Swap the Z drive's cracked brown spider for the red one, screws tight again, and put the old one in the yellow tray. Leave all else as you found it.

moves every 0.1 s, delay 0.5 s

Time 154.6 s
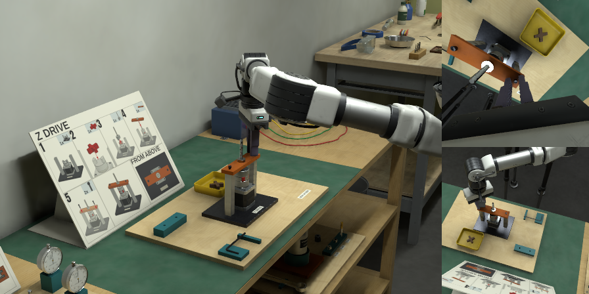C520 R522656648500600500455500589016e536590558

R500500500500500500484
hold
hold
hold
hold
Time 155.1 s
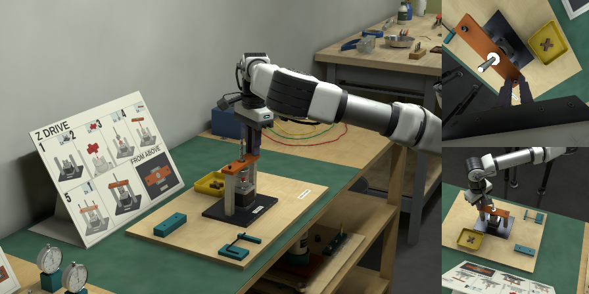C520 R522656647500600500445500584016e536589558

hold
R501500500500504500500
R501500500500524500500
R501500500500546500500
R500500499500557500500
R500500499500559501500e497514499
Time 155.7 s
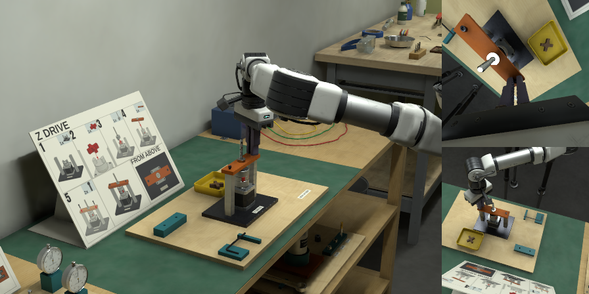C520 R522655648500600500445500584007e536589558

R500500500500559501500
R500500500499559501500
R500500500500559501500
R500500500500559500500
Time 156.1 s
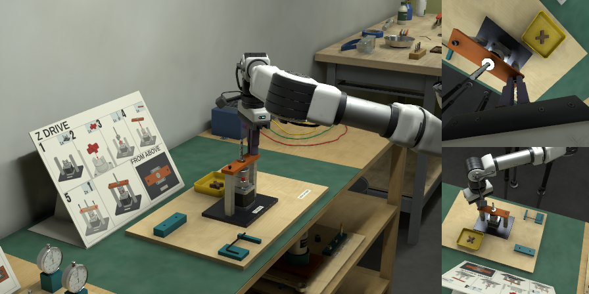C520 R522656648500600500487500599007e535592558

R499500500500559500500
R499500500500559501500
R500500500500559501500
R500500499500559501500
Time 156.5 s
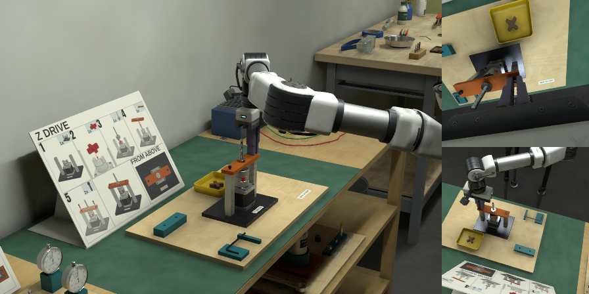C520 R522656648500600500567500574007e535596558

R500500500500559500500
R500500500500559500500
R500500500500559501500
R500500500500559501500
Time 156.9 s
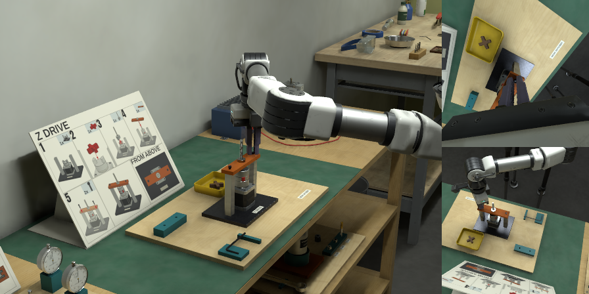C520 R522656648500600500600500497007e534599558

R500500500499559501500
R501500500499559501500
R501499500500559501500
R500499500500559500500
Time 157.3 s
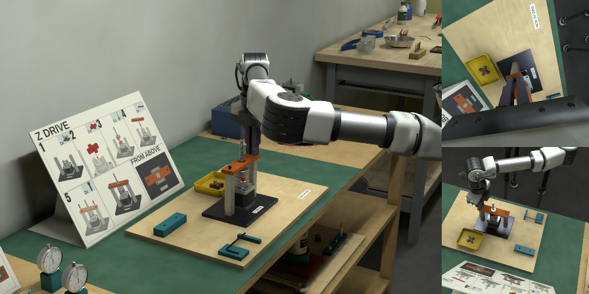C520 R522656648500600500563500422007e534602558

R500499500499559500500
R500500500499555501510
R500500500500535501509
R500500500500514500500
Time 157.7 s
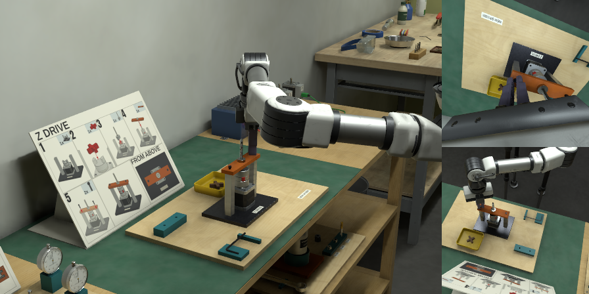C520 R522656648500600500481500402007e533604558

hold
hold
hold
hold
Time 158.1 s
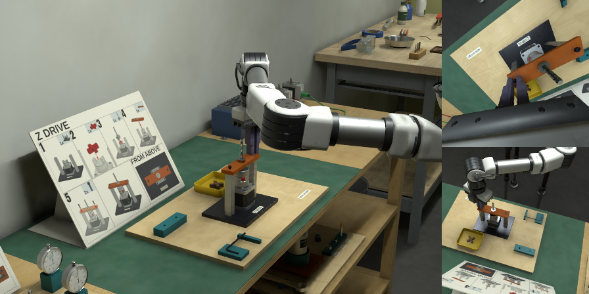C520 R522655648500600500416500445007e533605558

hold
R500489500500476500500
R500481499500452500500e501490499
R502485495500443500500
R504495491500443499500
R505500489501443499500
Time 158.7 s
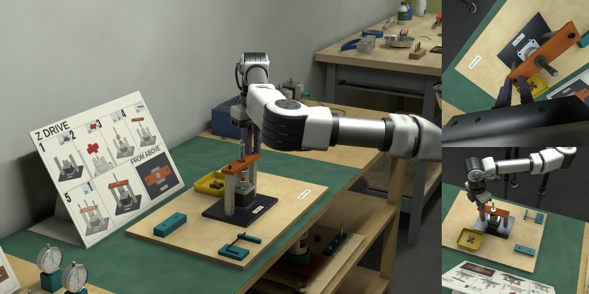C520 R522655648500600500413500450016e533605559

R505500487501442499500
R505500486500442499500
R503500485500442499500
R502500485500443499500
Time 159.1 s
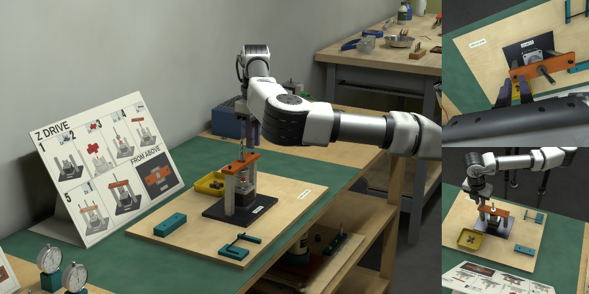C520 R522650646500600500462499408016e534601557

R501500484500443499500
R500500484500442499500
R499500484500442499500
R497500484500442499500
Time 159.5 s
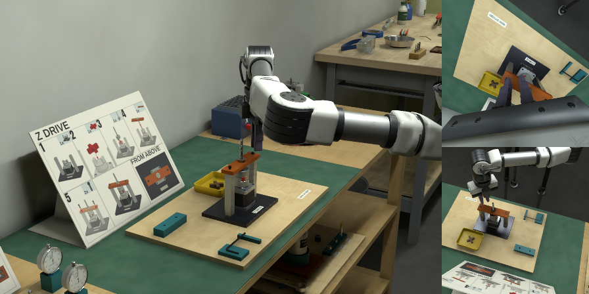C520 R525650640500600500554500416016e535598550

R495500485500443500500
R492500487500443500500e505492489
R490500488500443499500
R489500489500442499500
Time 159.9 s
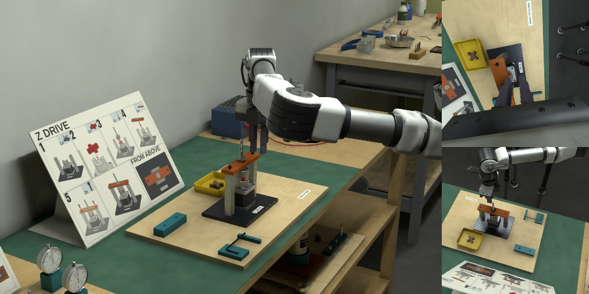C520 R525650633500600500599500485016e537594543

R487500490500442499500
R486500491500443500500
R486500493500443500500
R485500494500442499500e503491500
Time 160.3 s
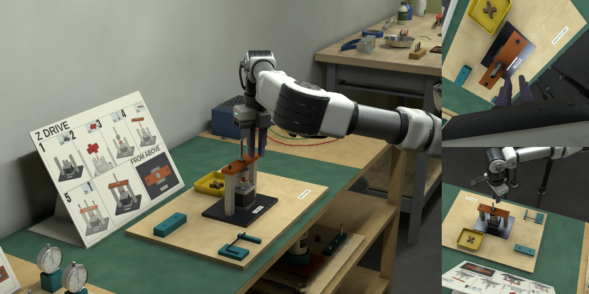C520 R522650628500600500583500555016e539590539

R484499495500442500500e499504499
R486500496500443500500e499503500
R487501497500443500500e501496502
R487501498500443500500
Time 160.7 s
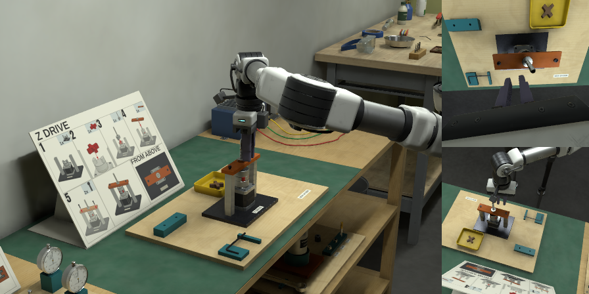C520 R517650624500600500513500599016e541584537

R489502500500446500500
R493502500500466499500
R498501501500488500500
R500500500500498500500
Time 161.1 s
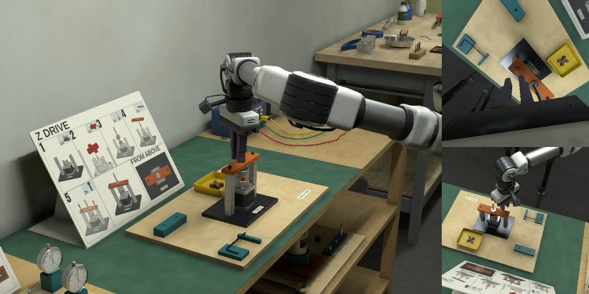C520 R510650622500600500426500568016e541584537

hold
R500501500
R500505500
R501509501
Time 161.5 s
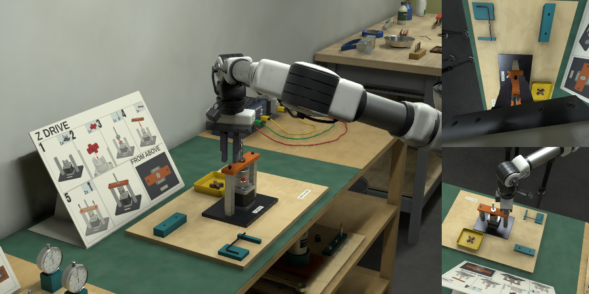C520 R507651621500600500403500523016e542581539

R501509501
R500507500500500500484
hold
hold
